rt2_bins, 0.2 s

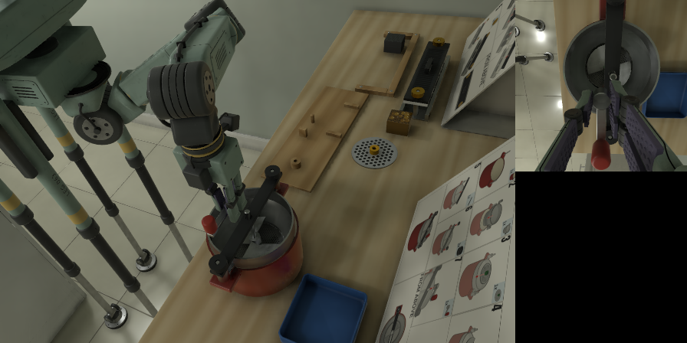R 644 -220 194, 0 6 -100, 99 -14 -1, 20. Base. Camera 912 -608 728, -32 62 -71, 94 30 -16

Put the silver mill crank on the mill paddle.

0 141 141 124 128 128 128 254 128 128 128
